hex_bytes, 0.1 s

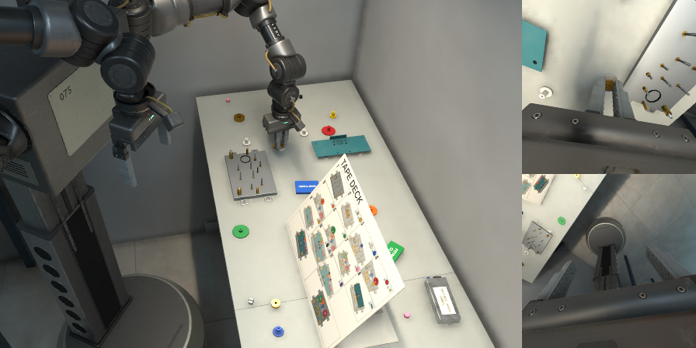R -202 677 694, 0 100 0, -40 0 -92, 110. L 76 1153 1256, 0 100 0, -92 0 -39, 13. Base. Camera 1231, 1 72 70, 100 -1 0

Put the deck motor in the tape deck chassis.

80080080080080080000079A92B7FB7FA7FF7D3FF0800800800
